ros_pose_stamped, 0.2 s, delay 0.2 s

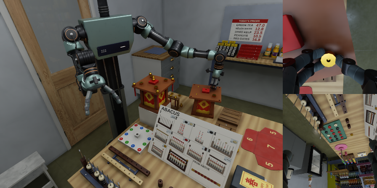R 541 -238 398, 56 0 -83, 0 100 0, 126, tips 0 -75 146, 12 74 147, -12 74 147. L 506 603 194, 0 0 -100, -29 96 0, 15, tips 0 16 144, 12 -16 146, -12 -15 146. Base. Camera 1142 -350 795, -76 39 -52, 50 86 -8
right_pose: {position: {x: 0.5409, y: -0.2379, z: 0.3981}, orientation: {x: 0.000, y: 0.955, z: -0.001, w: 0.295}}
right_gripper: {position: 0.1261}
right_thumb: {thumb_x: 0.0000, thumb_y: -0.0749, thumb_z: 0.1456}
right_index: {index_x: 0.0115, index_y: 0.0737, index_z: 0.1467}
right_middle: {middle_x: -0.0115, middle_y: 0.0737, middle_z: 0.1467}
left_pose: {position: {x: 0.5065, y: 0.6028, z: 0.1941}, orientation: {x: 0.146, y: -0.989, z: 0.001, w: 0.001}}
left_gripper: {position: 0.0148}
left_thumb: {thumb_x: 0.0000, thumb_y: 0.0163, thumb_z: 0.1443}
left_index: {index_x: 0.0115, index_y: -0.0161, index_z: 0.1459}
left_middle: {middle_x: -0.0115, middle_y: -0.0151, middle_z: 0.1461}
base: {forward: 0.0000, left: 0.0000, turn_left: 0.000}

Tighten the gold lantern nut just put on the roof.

right_pose: {position: {x: 0.5409, y: -0.2379, z: 0.3982}, orientation: {x: 0.000, y: 0.955, z: -0.001, w: 0.295}}
right_index: {index_x: 0.0115, index_y: 0.0736, index_z: 0.1468}
right_middle: {middle_x: -0.0115, middle_y: 0.0736, middle_z: 0.1468}
left_pose: {position: {x: 0.5081, y: 0.6029, z: 0.1944}, orientation: {x: -0.307, y: -0.952, z: 0.001, w: -0.002}}
left_gripper: {position: 0.0002}
left_thumb: {thumb_x: 0.0000, thumb_y: 0.0133, thumb_z: 0.1433}
left_index: {index_x: 0.0115, index_y: -0.0130, index_z: 0.1449}
left_middle: {middle_x: -0.0115, middle_y: -0.0122, middle_z: 0.1451}
